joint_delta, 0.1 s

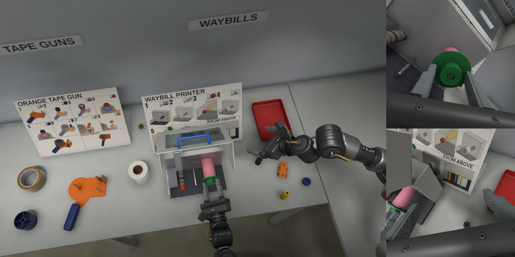R joints 63 51 -60 113 -60 -31 -75, 612 -254 258, 64 30 -71, 43 -90 1, 110. L joints 11 -1 -58 82 42 -5 -139, 565 -36 114, 97 -25 1, -22 -81 55, 50. Torso joints 876. Camera 300 134 1293, 40 -16 -90, -40 -92 -2

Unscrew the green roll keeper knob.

L501499501501499495500460
